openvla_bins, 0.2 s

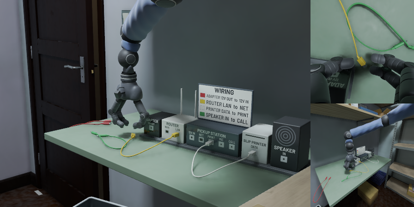R -98 89 1528, 0 97 23, -84 -12 53, 34, tips 0 -29 159, 15 28 160, -15 27 160. Base. Camera 474, 0 -98 -22

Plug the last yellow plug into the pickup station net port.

129 133 129 129 126 128 57 128 128 128 128 128 128 128 128 128 128 128 128
